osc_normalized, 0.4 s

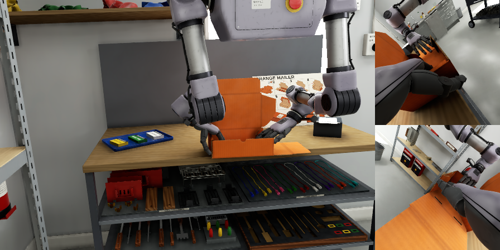R 267 -166 803, -3 14 -99, -21 97 14, 27, tips 56 104 74, 30 142 98, 5 149 107, -20 145 97, -44 121 85. L 292 110 813, 0 -6 -100, 6 100 -6, 29, tips 77 -30 107, 23 -75 123, 5 -73 123, -14 -85 122, -39 -101 104. Base. Camera -893 311 1214, 97 -8 -23, -10 -99 -4

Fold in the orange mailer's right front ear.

[-0.056, -0.193, 0.300, 0.016, 0.001, -0.283, 0.42, 0.000, 0.000, 0.000, 0.000, 0.005, -0.006, 0.000, 0.019, -0.018, 0.000, 0.000, 0.000, 0.000, 0.000, 0.000, 0.000, 0.000, 0.000, 0.000, 0.000, 0.000, 0.34, 0.000, 0.000, 0.000, 0.000, 0.000, 0.000, 0.000, 0.000, 0.000, 0.000, 0.000, 0.000, 0.000, 0.000, 0.000, 0.000, 0.000, 0.000]
